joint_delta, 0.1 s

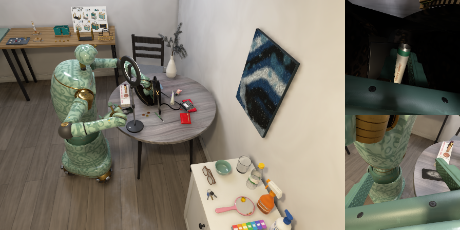R joints 87 113 -67 118 -58 127 -157, 253 -351 295, -30 88 -37, 86 42 30, 110. L joints 97 14 -95 75 -142 81 130, 666 47 26, 41 -3 -91, 91 -8 41, 20. Torso joints 192. Base. Camera 279 -1529 1306, 25 69 -68, 95 -29 5

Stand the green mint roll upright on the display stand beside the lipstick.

L500499500498500499499497 B500500500
